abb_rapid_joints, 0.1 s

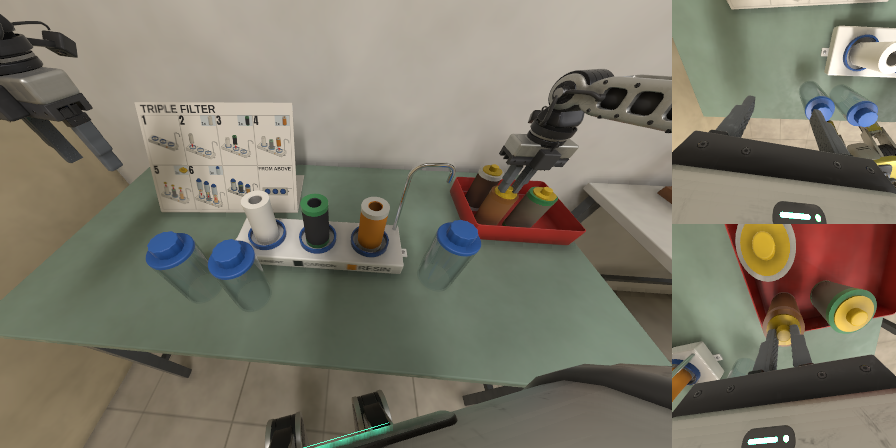R joints 110 70 -122 72 -79 80 16, 449 -517 149, 0 0 -100, -29 -96 0, 18. L joints 110 46 -98 74 -79 101 0, 518 307 292, 0 0 -100, -46 -89 0, 77. Torso joints 419. Base. Head -12 48. Camera 117 -16 490, 66 -14 -74, -21 -98 0
T_ROB_R: MoveAbsJ [110.1,69.8,-121.8,72.3,-79.4,80.1,16.4], vmax, fine, tool0;
T_ROB_R: g_MoveTo 17.7;
T_ROB_L: MoveAbsJ [109.9,45.8,-97.6,73.6,-78.6,100.5,0.2], vmax, fine, tool0;
T_ROB_L: g_MoveTo 77.5;
Set_torso [418.9];
Set_base [0.0,0.0,0.0];
Set_head [-12.0,47.9];

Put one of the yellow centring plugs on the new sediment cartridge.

T_ROB_R: MoveAbsJ [110.5,69.8,-121.6,72.3,-79.5,80.6,16.4], vmax, fine, tool0;
T_ROB_R: g_MoveTo 0.0;
